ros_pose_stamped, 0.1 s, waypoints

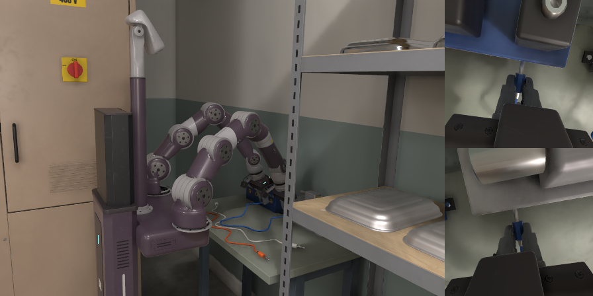R 561 -56 59, 33 1 -94, 4 -100 0, 15. L 556 124 59, 33 0 -94, 3 -100 1, 15. Base. Camera -388 -1245 607, 46 87 -18, 89 -46 2
right_pose: {position: {x: 0.5610, y: -0.0558, z: 0.0587}, orientation: {x: -0.986, y: -0.018, z: -0.168, w: 0.004}}
right_gripper: {position: 0.0146}
left_pose: {position: {x: 0.5559, y: 0.1242, z: 0.0587}, orientation: {x: 0.985, y: 0.016, z: 0.170, w: 0.001}}
left_gripper: {position: 0.0146}
base: {forward: 0.0000, left: 0.0000, turn_left: 0.000}

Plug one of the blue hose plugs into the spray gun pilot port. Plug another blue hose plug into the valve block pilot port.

right_pose: {position: {x: 0.5711, y: -0.0554, z: 0.0604}, orientation: {x: -0.984, y: -0.007, z: -0.176, w: 0.005}}
right_gripper: {position: 0.0000}
left_pose: {position: {x: 0.5655, y: 0.1235, z: 0.0601}, orientation: {x: 0.986, y: 0.023, z: 0.168, w: -0.002}}
left_gripper: {position: 0.0000}
base: {forward: -0.0002, left: 0.0000, turn_left: 0.000}
